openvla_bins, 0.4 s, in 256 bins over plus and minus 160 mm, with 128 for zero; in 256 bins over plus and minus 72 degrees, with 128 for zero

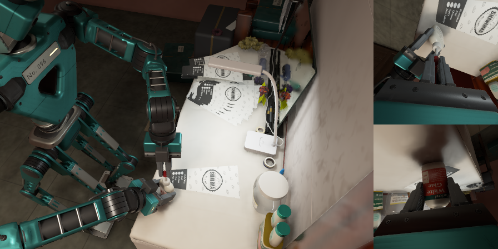R -69 206 836, 54 2 84, -69 -57 45, 50. L -62 132 757, -1 80 59, 100 2 -2, 11. Camera 1588, 0 -62 -78

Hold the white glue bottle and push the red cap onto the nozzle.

128 128 128 128 128 128 109 129 138 142 128 128 128 1
